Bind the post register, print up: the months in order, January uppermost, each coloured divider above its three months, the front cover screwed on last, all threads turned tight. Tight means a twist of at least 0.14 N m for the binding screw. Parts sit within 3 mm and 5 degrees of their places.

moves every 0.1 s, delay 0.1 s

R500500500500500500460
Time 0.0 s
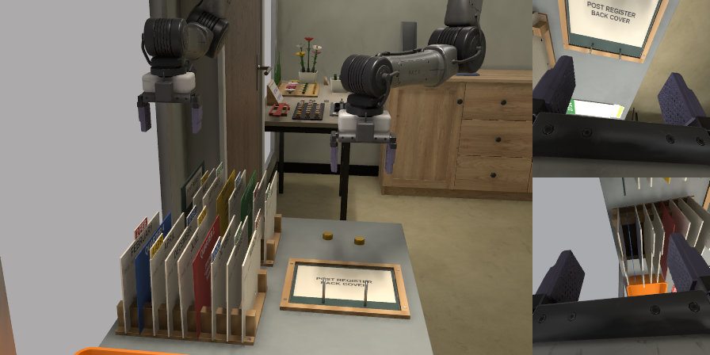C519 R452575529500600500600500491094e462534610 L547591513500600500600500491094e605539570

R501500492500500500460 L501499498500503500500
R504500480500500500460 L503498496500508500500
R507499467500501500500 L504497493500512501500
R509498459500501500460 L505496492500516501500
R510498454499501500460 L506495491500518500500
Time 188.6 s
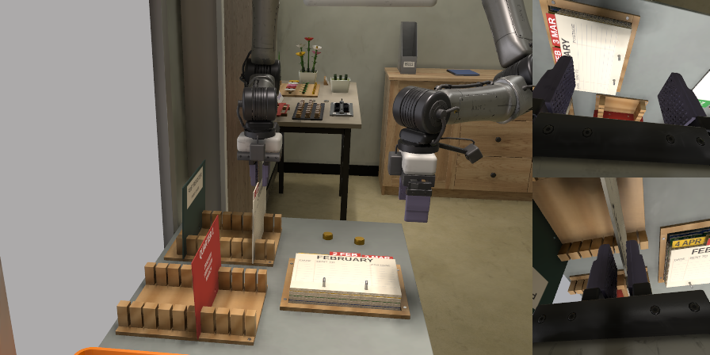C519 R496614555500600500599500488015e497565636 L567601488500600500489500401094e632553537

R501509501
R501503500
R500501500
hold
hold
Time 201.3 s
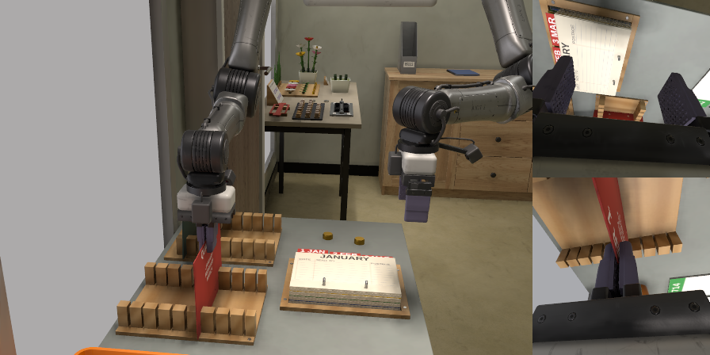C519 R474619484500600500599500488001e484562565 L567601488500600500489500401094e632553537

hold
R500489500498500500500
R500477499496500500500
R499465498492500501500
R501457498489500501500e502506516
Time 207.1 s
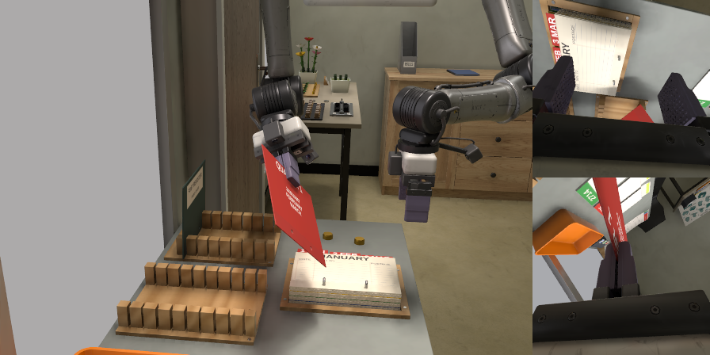C519 R513588482517559421588454484001e511571599 L567601488500600500488500401094e632553537

R524526514488505485500
R524527516490507485500
R523527518491508485500
R524527519492509485500
R522528519494511485500
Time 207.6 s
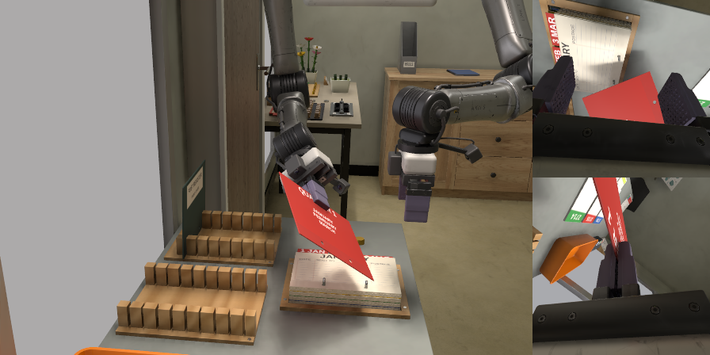C519 R526602490520536409570430488001e514570612 L567601488500600500488500401094e632553537

R521527520495511485500
R520526521495511485500
R517526522496511486500
R515525522497510485500
R513523522496510484500
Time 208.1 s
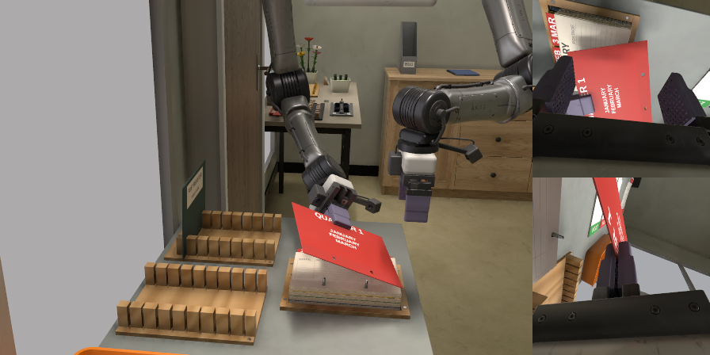C519 R537617501509523403544412483001e514569616 L566601488500600500489500401094e632553537

R510521521496510485500
R507519520497510485500
R504517518497510484500
R501514515497511484500
R499511512497510487500
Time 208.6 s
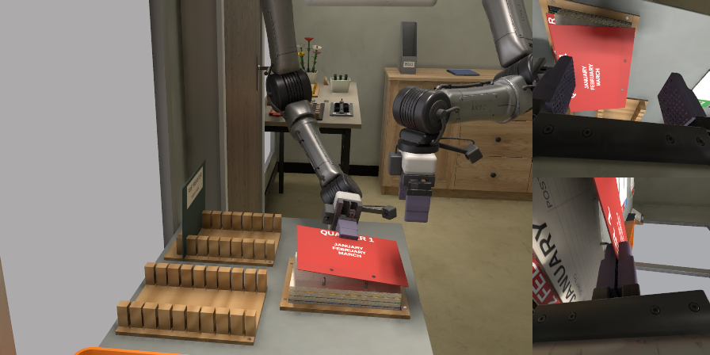C519 R542628513496516401513402484001e514570615 L567601488500600500489500401094e632553537

R499506507499506492500
R499502502500502497500
hold
hold
hold
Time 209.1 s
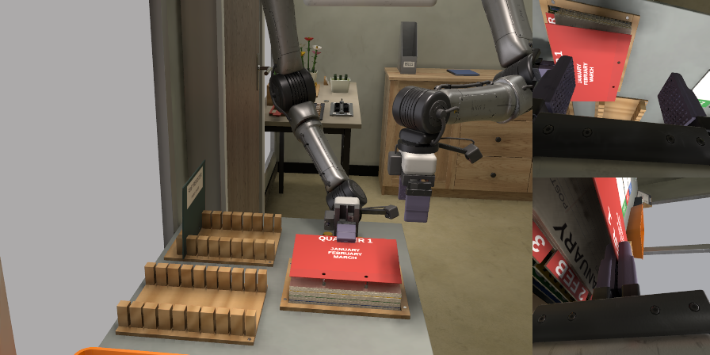C519 R542631516488515402498401485001e516570613 L566601488500600500488500401094e632553537

hold
R500504500
R501507500
R501510499
R500510499
R500507500
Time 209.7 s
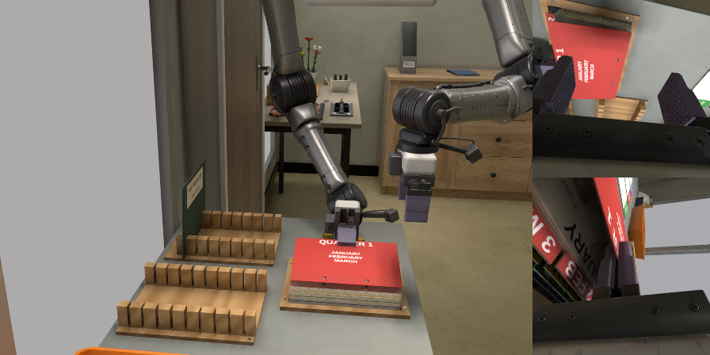C519 R542634516488515402498401485001e516570610 L567601488500600500489500401094e632553537

hold
hold
hold
R500500500500500500513
hold
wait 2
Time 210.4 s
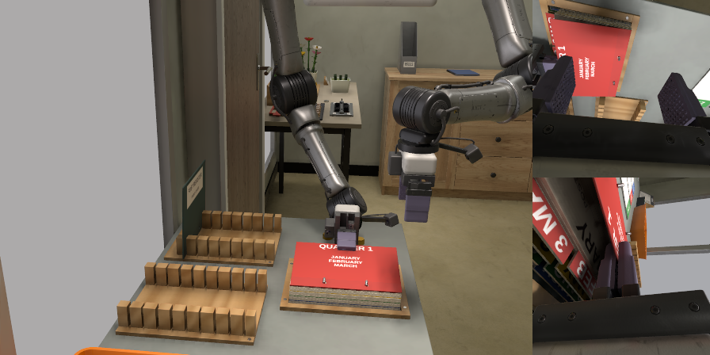C519 R542636516488515402498401485001e517570609 L567601488500600500489500401094e632553537

hold
hold
R500500504500500500504
R501500511
R502500519
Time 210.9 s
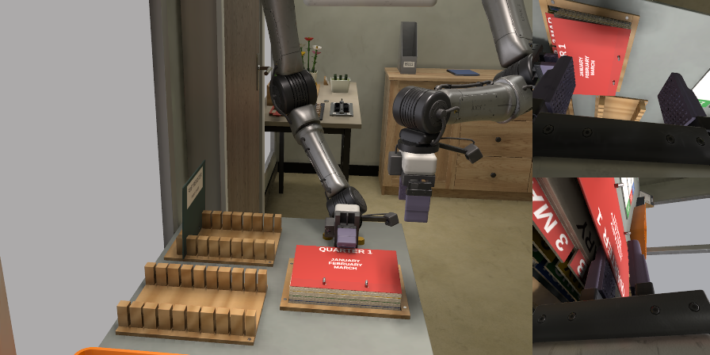C519 R542636517488515402498401485018e516570609 L567601488500600500489500401094e632553537

R504499527
R501498527502499503500
R495499521505498509500
R488499512508497513500
R483499505509496515500
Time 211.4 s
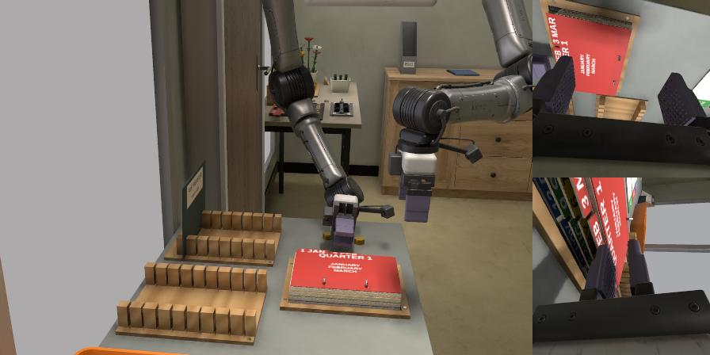C519 R541635529489519402507402480018e516568621 L567601488500600501489501401094e632553537

R478498500510495515500
R474496496510495515500
R469495493510494515500
R466495490510493515500
R462496489510493515500
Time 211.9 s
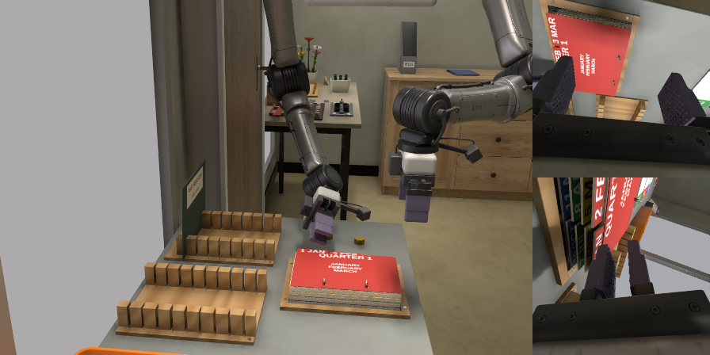C519 R527634528491534406537414465018e514566631 L567601488500600500489500401094e632553537

R459497488510492514500
R457498489510491513500
R454500490511491513500
R454502490511492513500
R456503491512492513500
